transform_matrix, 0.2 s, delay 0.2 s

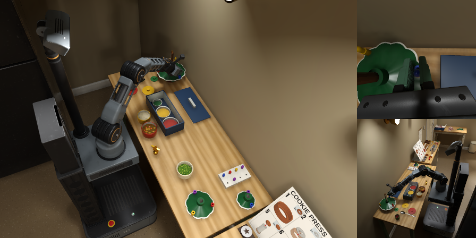R 640 345 124, 73 14 -67, 19 -98 0, 13. Base. Camera -36 -858 1397, 31 53 -79, 90 -44 6
matrix: 0.654 0.191 0.732 0.640 0.129 -0.982 0.141 0.345 0.746 0.002 -0.666 0.124; gripper: 0.013
base: 0.000 0.000 0.000

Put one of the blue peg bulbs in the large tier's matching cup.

matrix: 0.653 0.191 0.732 0.648 0.130 -0.982 0.141 0.349 0.746 0.003 -0.666 0.120; gripper: 0.008
